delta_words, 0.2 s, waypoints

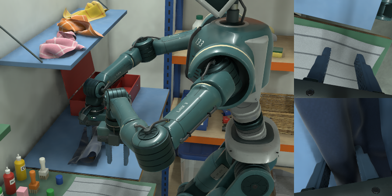R -182 772 1286, 0 100 0, -98 0 18, 39. L -90 707 1062, -1 100 0, 98 1 -18, 41. Base. Camera 799, 0 42 91, 100 0 0

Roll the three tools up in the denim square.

R right 1 up 5 tipaway 0 close 5 L right 0 B500500500
